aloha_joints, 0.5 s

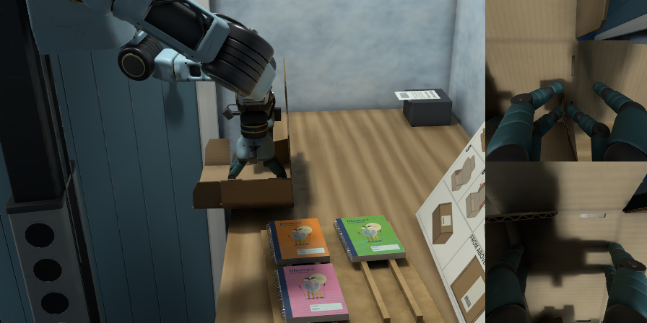R joints 56 10 -108 80 58 -64 -86, 349 4 14, 0 1 -100, -98 20 0, 112, tips 18 -66 131, 19 66 131, -19 66 131, -19 -66 131. L joints 4 12 -28 94 12 -93 -73, 384 148 33, -1 2 -100, 19 98 1, 39, tips 19 44 131, 19 -11 131, -19 -7 131, -19 7 131. Torso joints 870. Base. Camera 189 -1175 610, 10 91 -40, 99 -13 -5
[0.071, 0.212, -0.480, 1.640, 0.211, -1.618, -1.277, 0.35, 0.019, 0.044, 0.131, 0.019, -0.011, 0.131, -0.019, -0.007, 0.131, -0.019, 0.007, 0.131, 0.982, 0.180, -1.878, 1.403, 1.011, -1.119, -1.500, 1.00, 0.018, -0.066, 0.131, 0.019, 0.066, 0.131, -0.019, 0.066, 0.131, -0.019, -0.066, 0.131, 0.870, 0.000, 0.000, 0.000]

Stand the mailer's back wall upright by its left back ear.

[0.127, 0.177, -0.522, 1.494, 0.174, -1.604, -1.270, 0.35, 0.019, 0.044, 0.131, 0.019, -0.012, 0.132, -0.019, 0.008, 0.124, -0.019, -0.009, 0.124, 0.967, 0.168, -1.883, 1.367, 1.008, -1.104, -1.507, 0.90, 0.018, -0.062, 0.133, 0.019, 0.056, 0.134, -0.019, 0.056, 0.134, -0.019, -0.058, 0.134, 0.869, 0.000, 0.000, -0.001]
